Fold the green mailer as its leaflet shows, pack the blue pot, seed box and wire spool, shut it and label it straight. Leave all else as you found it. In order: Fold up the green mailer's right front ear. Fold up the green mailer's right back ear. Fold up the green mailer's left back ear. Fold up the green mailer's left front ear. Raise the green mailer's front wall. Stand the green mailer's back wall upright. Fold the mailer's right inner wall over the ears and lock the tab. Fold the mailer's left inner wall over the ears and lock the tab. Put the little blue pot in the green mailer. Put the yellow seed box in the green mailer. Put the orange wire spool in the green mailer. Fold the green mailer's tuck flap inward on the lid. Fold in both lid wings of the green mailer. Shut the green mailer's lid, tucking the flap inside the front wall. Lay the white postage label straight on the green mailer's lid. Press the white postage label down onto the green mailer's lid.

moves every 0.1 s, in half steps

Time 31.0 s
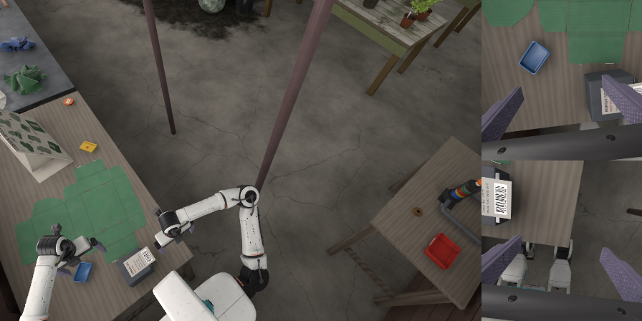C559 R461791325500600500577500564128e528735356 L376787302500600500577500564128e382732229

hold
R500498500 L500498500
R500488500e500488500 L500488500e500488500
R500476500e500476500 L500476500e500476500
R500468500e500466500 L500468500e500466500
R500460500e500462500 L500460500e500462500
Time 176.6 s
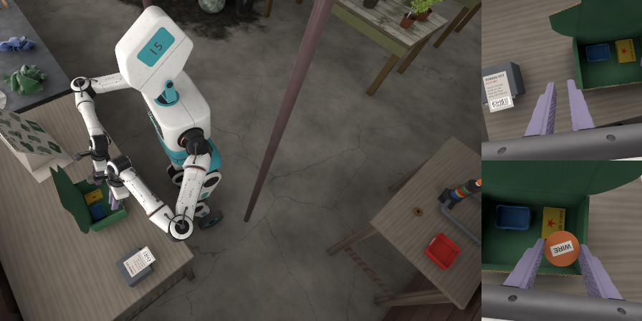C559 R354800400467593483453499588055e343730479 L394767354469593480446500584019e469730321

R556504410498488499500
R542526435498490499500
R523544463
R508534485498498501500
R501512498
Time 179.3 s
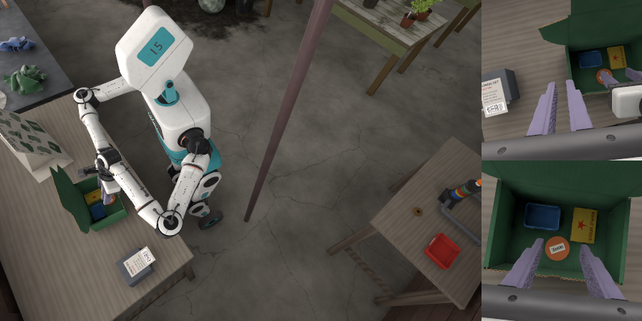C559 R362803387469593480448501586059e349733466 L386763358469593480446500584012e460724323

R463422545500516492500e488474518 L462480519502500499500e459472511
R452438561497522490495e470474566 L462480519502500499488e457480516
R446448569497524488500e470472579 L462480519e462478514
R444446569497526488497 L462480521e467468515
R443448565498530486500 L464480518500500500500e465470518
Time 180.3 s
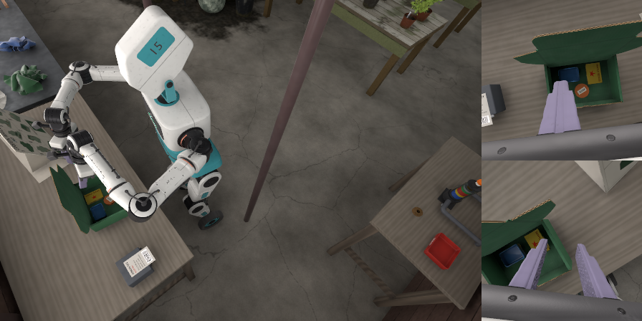C559 R332775413487599490515512598047e340721494 L365752368471594481446500584000e439712333

R453480502499552480500 L459484511500500500500
R454480498497552480496 L456486506
R453480496497554480500 L456492498
R453480496499554480500 L456496489
R455480494499552480500 L458500482
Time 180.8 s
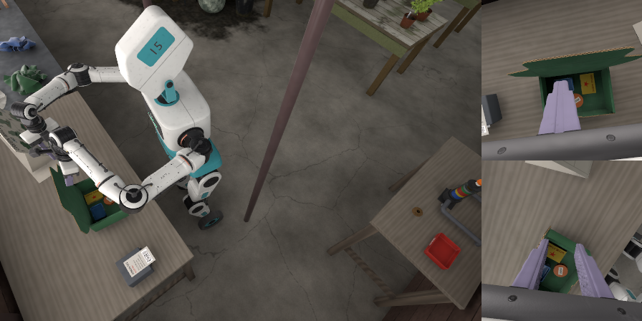C559 R319769413504600491563505577043e341719489 L353749368471594482446500584000e431710339

R455482494497552482497 L461504478
R462484496498546484500 L465508477500502500500
R470486498499534488500 L469508477
R483492498498518494500 L474506480
R494498500 L479504485
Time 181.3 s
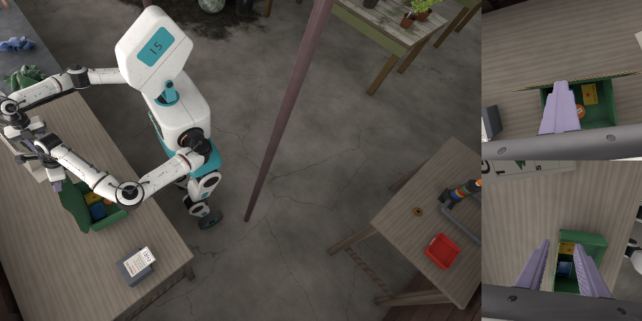C559 R311766412512598486584497554040e342717483 L344751362471594482447500585000e427711342

L490502492
L497500497
hold
L500500500
L500504500
R499502498 L498520501e501502498
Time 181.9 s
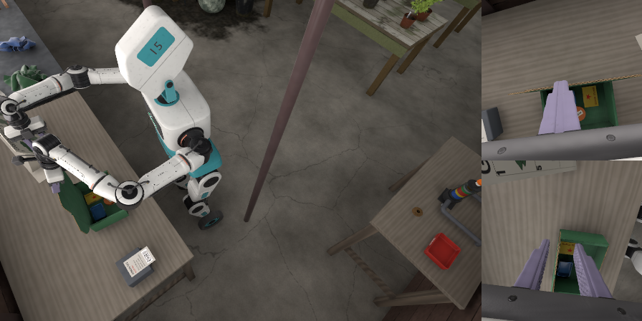C559 R311766412512598486584497554040e342717483 L343751361471594482447500585000e427711342

R501502498 L500534500
R501502498 L510526508
R501502498 L523514515
R501504496 L528518517
R501504496 L529520517
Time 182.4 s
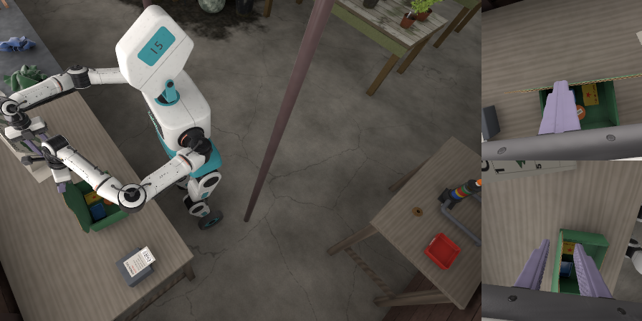C559 R312766412512598486584498554040e342717483 L347755364470593481446500584000e429713340

R501504496 L532524520
R501504496 L535530522
R500506494 L537542523
R498506494 L537554523
R498506494 L530568519
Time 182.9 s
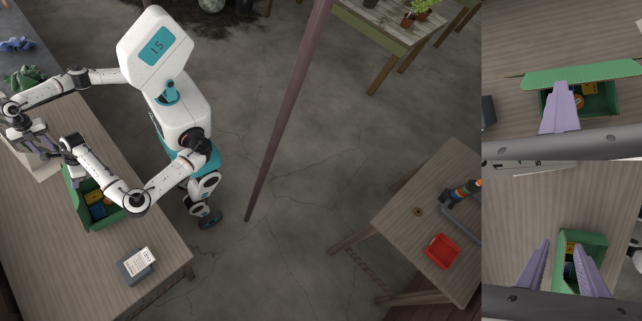C559 R313767411511598486584498554040e342718482 L356758369469593481446500584000e433716336

R498506494 L522568513
R501504496 L515564510e510526491
R503504497 L510560508
R503506495 L505538503
R501506496 L500508500500500500513
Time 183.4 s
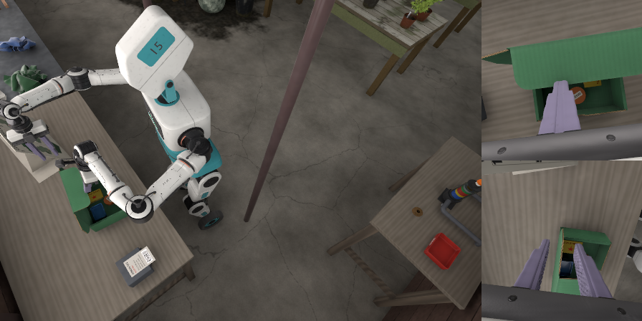C559 R313769409512598486584498554040e342719482 L360774373471594482447500585000e435723335

R503506495 L494460493499502498500
R503506495502500499500 L494424487499508496500
R503506495 L508430475497526490500
R503504495 L525454462496546485515
R505504495 L534470458493556481500
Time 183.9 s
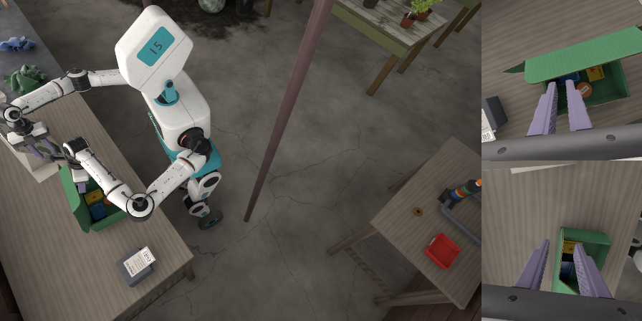C559 R314770408512598487584497554040e343719480 L362761367474595485464505593015e437716333

R505504495 L534478458493558481507
R503504497 L529486453495558483500
R501504498 L523494448498560484507e533494483
R501504496 L515504442499560488500
R501504496 L510512437502560491506
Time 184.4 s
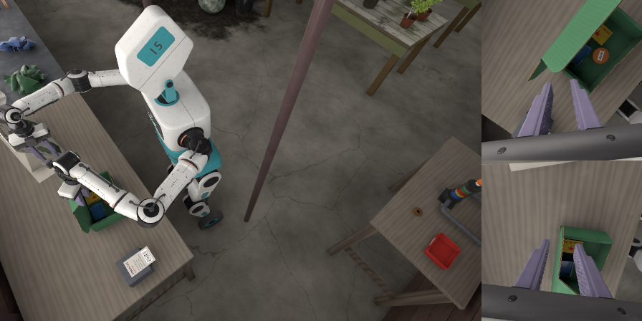C559 R314771407512598487584497554040e343719480 L369757353482598494521510597029e446715328

R501502498 L506518432504560491500
R501502498 L502520431504560493505
R501502498 L491530436507560494500
R501504498 L480542443509560495500
R501504498 L468552459512552497500
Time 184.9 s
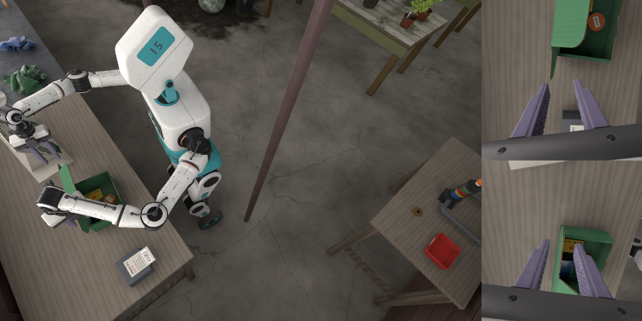C559 R315772406512598487584497554040e343720479 L369763337489599508567502574040e447719328

R501502498 L462552475510538499500
L472534489504522501500
R500500500
hold
hold
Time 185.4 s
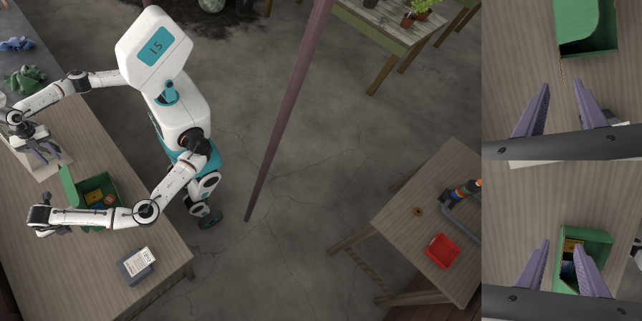C559 R315772406512598487584497554040e343720479 L363772332493598516583497556040e440722331

R505526496498498501497 L497526505499500502497
R509554495497498503500 L497554511497502503500
R511566495497498505500 L499566513497504503500e514524492
R511558495497498505497 L499558513499504504500e517524493
R508536498 L500534506e512518497
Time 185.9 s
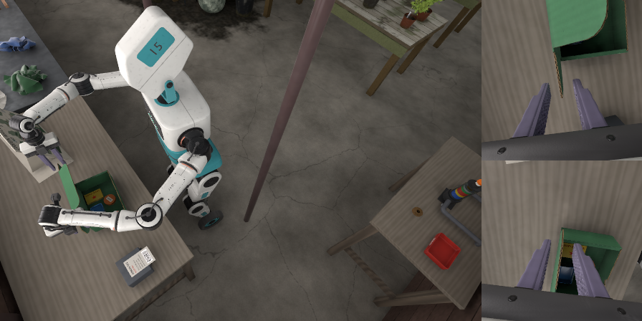C559 R317785405509599485583501555036e342727483 L362785335491599514584500554037e443728330

L499512502
hold
R500498500500500500497 L500498500500500500497
hold
R500500500500498500497
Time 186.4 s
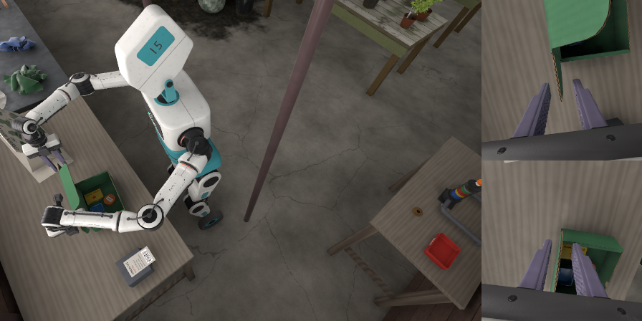C559 R318786405509599485583501555033e342727483 L362786335490598515584500554034e443728329

L500500500500500500497
R500500500500500500497
R500500500 L500500500500500500497
R500500500500500500497
L500500500500500500497
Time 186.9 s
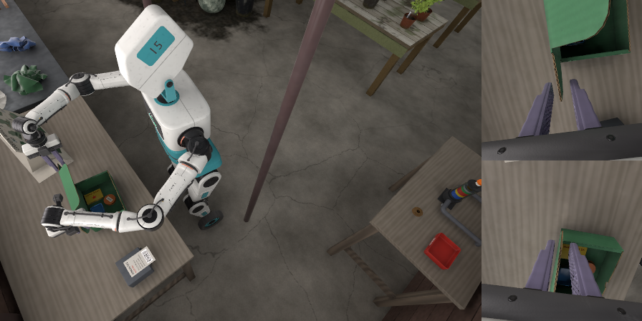C559 R318786405509599485583501556024e342727483 L362786335490598515584500554028e444728329

R500500500500500500497
L500500500500500500497
R500500500500500500497
L500500500500500500497
R500500500500500500497
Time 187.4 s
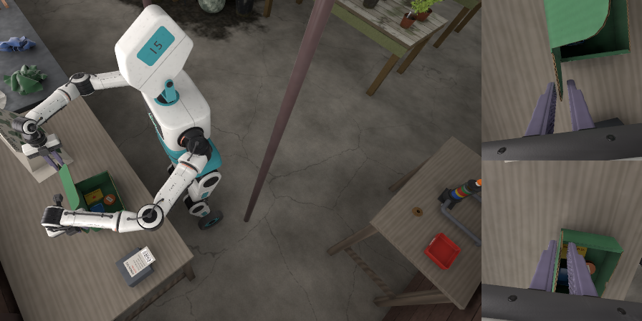C559 R318786405509598485583501556018e342727483 L362786335490598515584500554019e444728329

L500500500500500500497
R500500500500500500497
L500500500500500500497
R500500500500500500497
L500500500500500500497
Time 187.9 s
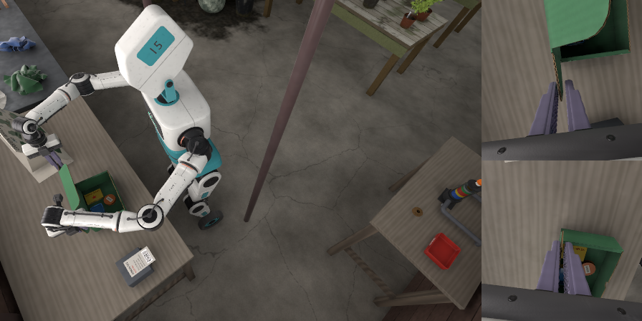C559 R318786405509598485583501556007e342727483 L362786335490598515584500554013e444728329

R500500500500500500497
L500500500500500500497
hold
L500500500500500500497
hold
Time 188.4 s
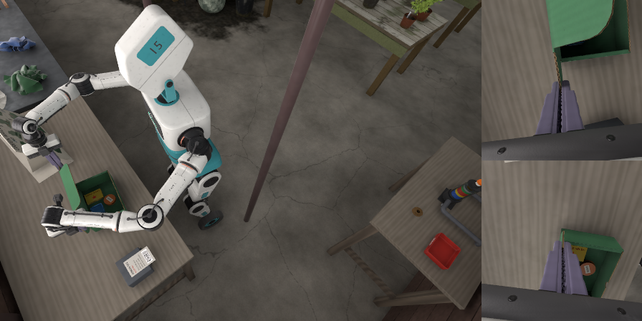C559 R318786405509598485583501556002e342727483 L362786335490598514584501554002e444728329

hold
R505500503500514500500 L505500505500486500500
R512500507500532500500 L511500509500468500500
R519500509500546500500 L514500515500454500507
R525500510500558500500 L518500520500444500500
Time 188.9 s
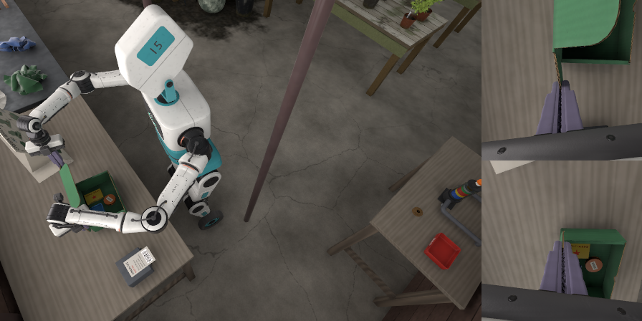C559 R320786406506598484593501537002e341728487 L364786337487598512571501571002e448729327

R531500506500564500500 L517500524500438500500
R532500504500568500500 L516500527502434499500
R532500497498570499500 L510500530502432499500e511494495
R531500493498572499500 L507500533502430499507
R532500489498572501500 L505500534502430501500
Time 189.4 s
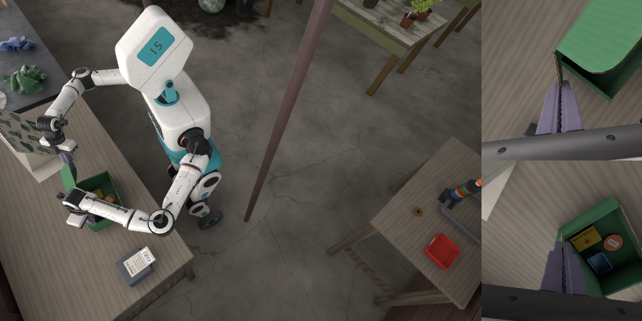C559 R329786407494598482596501473002e341729493 L368786344481598501515502599002e453730325

R532502487498570501500 L501502533502432501500
R531502483498570501500 L499502534501432504500
R528502482496568501500 L494502533501434504500
R522502482494562502500 L491502529502440506500
R518504483494554502500 L494504524502448506500
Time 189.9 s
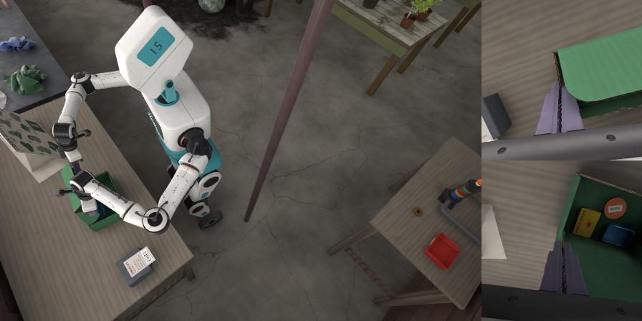C559 R336787403483598487565501424002e342730485 L368787352481598490458501591002e448731328

R521510494489534511500 L504510522494466516500e502502499
R525518508482516524500 L517518518487484526500e532510487
R527526515480504532500 L526526518480498532500
R526530518479498537500 L529530515477502535500
R526534518477498537500 L527534515477502535500
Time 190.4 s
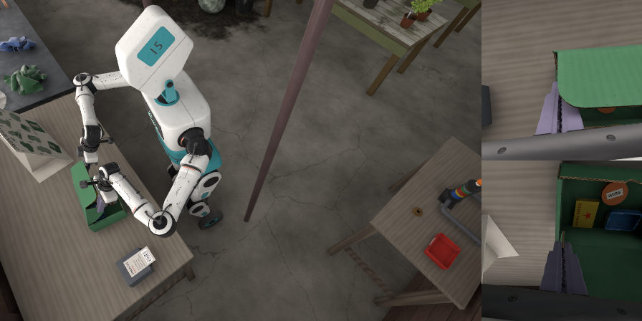C559 R342791403460589477547498412002e342735490 L371791357462589474441498580003e455736325

R523536516478498533500 L525536516480502532500
R521538515487498520500 L523538515489502520500
R518538512497496505500 L520538511497504505500
R515540510 L515538508501504498507
R512538507e502512501 L510536508503502497500
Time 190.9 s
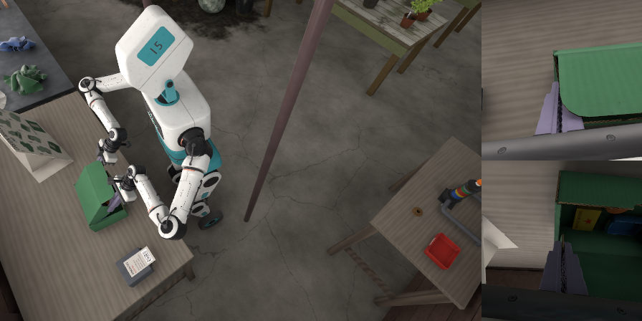C559 R348800407443574464550496413003e343743493 L377800361443574464443497582003e461745326

R507530504 L505530505
R505522503503498495500 L503522503
hold
R500508500 L500508500
hold
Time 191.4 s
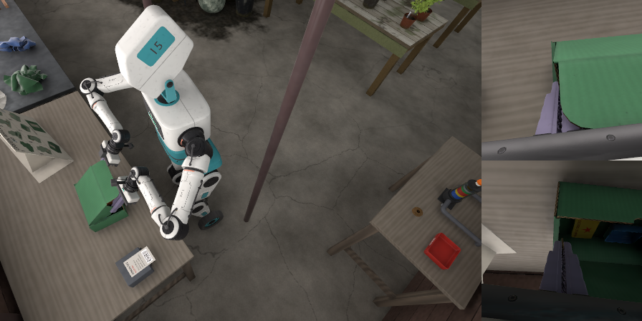C559 R350805408444574464551496414002e343745493 L379805362443574465444496582003e462747326

hold
L500500500500500500500
hold
hold
hold
L498502499499502498518
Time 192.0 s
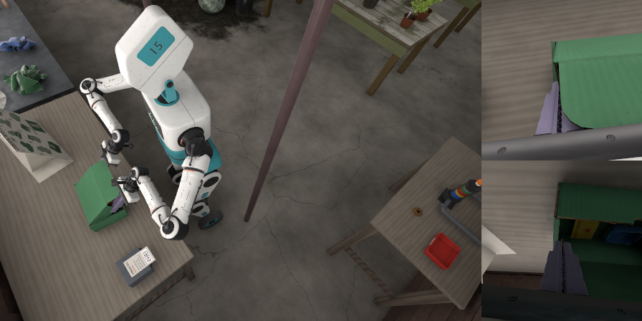C559 R350805408444575464551496414002e343745493 L379806362443574465444496583002e462747326

L502498499499504496500
L525476508501502496500
L548450510503502495521
L554444477501508489500
L544452449501516481510
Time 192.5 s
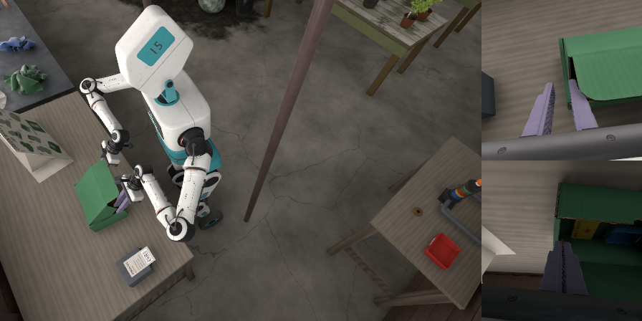C559 R350805408445575464551496414002e343744493 L389796360447579468448500586033e469741323

L518450460498528471500
L497444488497542466511
L486442502494548464500e474442497
L485442506494548464508
L486446510494550464500
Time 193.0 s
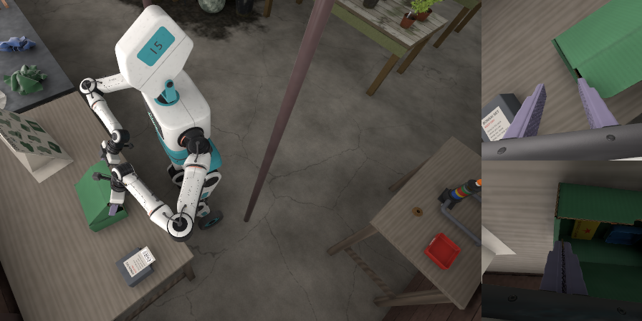C559 R350806408445575464551496414002e343744493 L388780357465592483489514598053e471725321

L483452515497550466506
L477462521501550466500
L472474528506552469500
L467490538510552470500
L461504548515550471500
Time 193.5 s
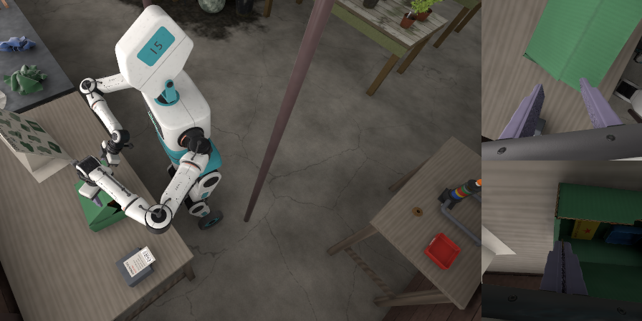C559 R350806408445575464551496414002e343744493 L380773365490599500541504591059e452719325

L457512553517550472500
L455516556520550474500
L453518556520548474500
L455518554520548474500
L466522549516542477500
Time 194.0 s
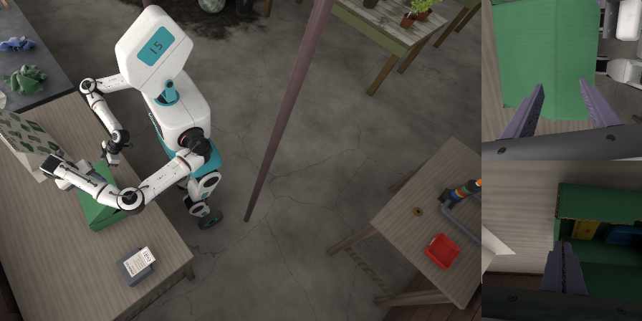C559 R350806408445575464551496414002e343744493 L368777381521596517574473561059e426722342

R496502499499500498518 L479526543514534482500
R496502501502500499500 L498532530509520489500
R499500502 L513534517e498512501
R514480513502498499500 L512522507500500500500e506506492
R528458528502498499487
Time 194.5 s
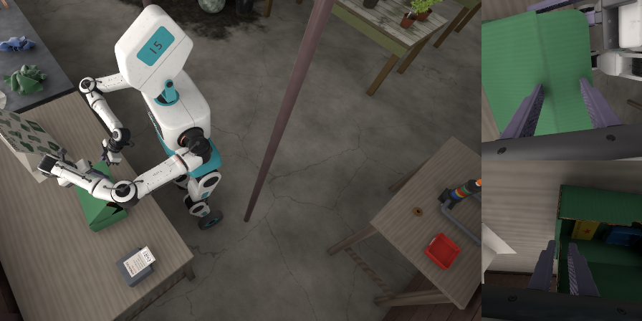C559 R352803411445575464552497415020e343743493 L369784387530593519579464550059e419725350

R512454544503500495500
R486468547505500488500 L502506499499500502500
R464508514502494479500 L502514501492500515500
R460544474498488469500 L505520503483498528500
R465552464495490474500 L509522504478498533500
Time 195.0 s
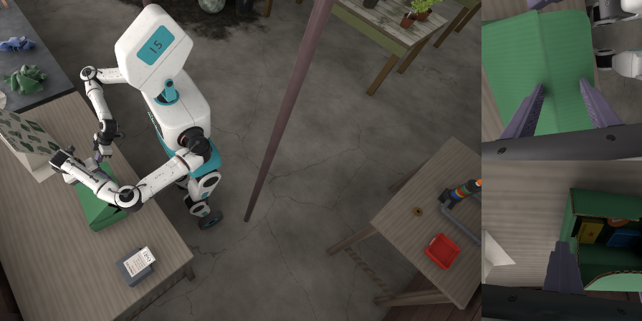C559 R347802415459583463555490417000e342739507 L369786388519597512582477552059e423726345

R475542470495494483500 L509520504479500531500
R490538480497496490500 L505512503488500518500
R499532488 L501508502496500509500
R500530494 L497516497489500520500e511494489
R497526497e501512496 L492528494477500535500
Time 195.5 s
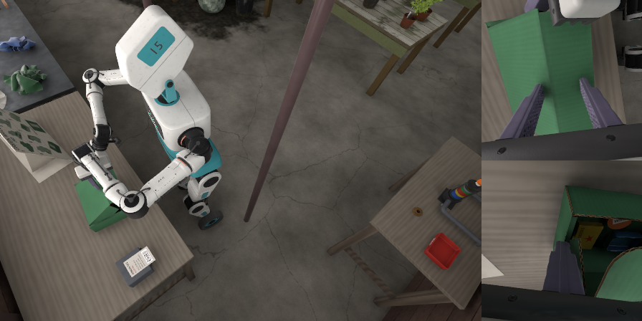C559 R344811409466585459556483419000e343743507 L370791388493600495584508553059e429725340

R502526501e501506498 L485530490478500533500
R502526501e501504498 L478528487487502522500
L473528485494500510500
L472524483500500500500
L472520483504500493500
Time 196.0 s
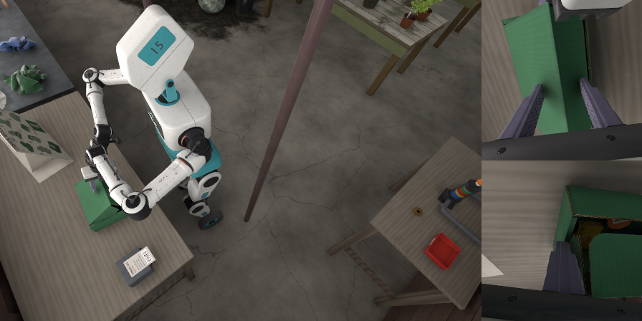C559 R344811409466584459556483419000e343742507 L365798385480597488582523552059e430727339

L477518484508500490500
L482512488
hold
hold
hold
L493510496
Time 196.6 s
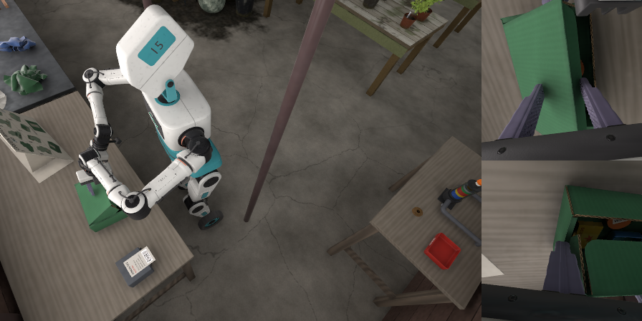C559 R344811409466584459556483419000e343742507 L363799384484598491583518552059e429728339

L492516494497500503500
L495522495494500508500
L499524496493498512500
L502524499492498515500
L505522503491500513500
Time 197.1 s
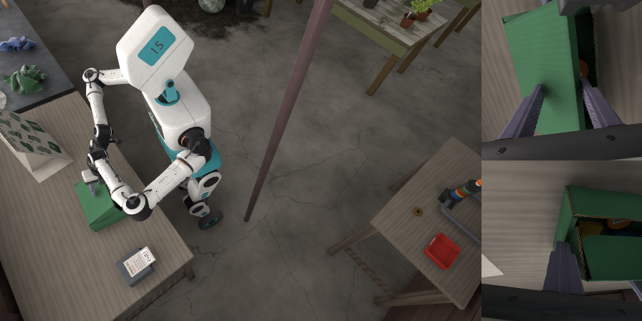C559 R344811409466584459556483419000e343742507 L363803384475596484581530551059e430730339

L509520504489500513500
R501520502 L512518507492500510500
R501490510 L514514506508500490500
R497454519503498497500 L517510508522500465500
R488422530505490503500 L517510508527500455500
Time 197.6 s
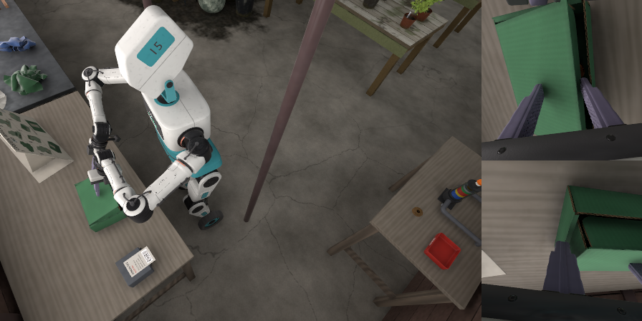C559 R344806411467585459557483419000e342740510 L366806385478596486582527551060e430732339

R482416542512480505500 L515514510529500455500
R486432539519466509500e497440536 L513524509523500465500
R492448533524454512500e499444521 L508534506516500475500
R498460530526450512500 L505536503510500485508
R499466527528448513500 L504534501508500490500
